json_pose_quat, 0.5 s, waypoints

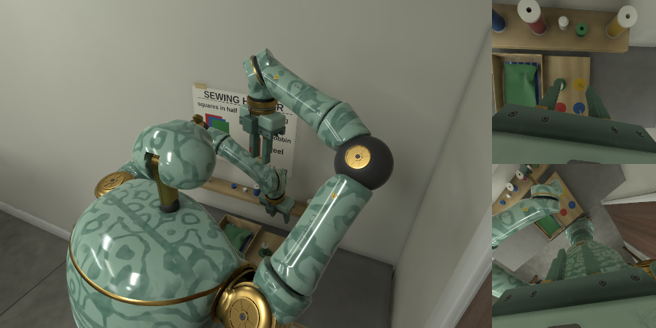R 316 -19 1354, 0 0 -100, -13 -99 0, 30. L 499 36 1003, 34 4 -94, 11 -99 -1, 47. Base. Camera -196 -446 1749, 62 58 -53, 68 -73 1
{"right": {"position": [0.316, -0.019, 1.354], "rotation": [0.000, 0.998, -0.066, 0.000], "gripper": 0.030}, "left": {"position": [0.499, 0.036, 1.003], "rotation": [0.013, -0.983, -0.054, -0.175], "gripper": 0.047}, "base": [0.000, 0.000, 0.000]}

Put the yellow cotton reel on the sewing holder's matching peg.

{"right": {"position": [0.316, -0.018, 1.353]}, "left": {"position": [0.581, -0.007, 1.049], "rotation": [0.028, -0.975, -0.139, -0.171]}}
